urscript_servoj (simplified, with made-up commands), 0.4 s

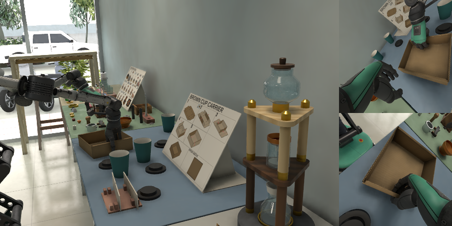R joints 82 21 -100 47 103 -66 -70, 582 -166 23, 1 -42 -91, -4 91 -42, 9, tips 16 40 124, 21 62 123, 4 66 124, -13 67 121, -28 65 110. L joints 42 28 -34 100 40 -77 7, 552 101 141, -1 0 -100, -86 51 1, 34, tips 15 -22 124, 21 -72 125, 4 -71 125, -12 -72 122, -27 -74 110. Torso joints 268. Base. Camera 337 -1595 557, 34 91 -25, 93 -36 -4
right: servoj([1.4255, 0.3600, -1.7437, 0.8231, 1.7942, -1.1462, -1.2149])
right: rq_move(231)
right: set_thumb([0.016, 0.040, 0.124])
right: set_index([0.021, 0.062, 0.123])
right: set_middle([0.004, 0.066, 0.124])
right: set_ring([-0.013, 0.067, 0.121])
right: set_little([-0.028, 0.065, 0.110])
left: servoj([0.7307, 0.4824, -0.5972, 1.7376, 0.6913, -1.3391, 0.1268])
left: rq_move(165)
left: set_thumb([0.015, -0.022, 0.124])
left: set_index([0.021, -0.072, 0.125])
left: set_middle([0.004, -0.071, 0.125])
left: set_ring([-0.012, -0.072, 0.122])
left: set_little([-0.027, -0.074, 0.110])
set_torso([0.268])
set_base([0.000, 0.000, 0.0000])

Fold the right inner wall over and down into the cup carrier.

right: servoj([1.4059, 0.3652, -1.7018, 0.7918, 1.8629, -1.1798, -1.4233])
right: rq_move(217)
right: set_thumb([0.015, 0.036, 0.123])
right: set_index([0.021, 0.064, 0.123])
right: set_middle([0.004, 0.069, 0.124])
right: set_ring([-0.013, 0.071, 0.121])
right: set_little([-0.028, 0.068, 0.110])
left: servoj([0.7295, 0.4818, -0.5982, 1.7369, 0.6900, -1.3375, 0.1271])
left: rq_move(164)
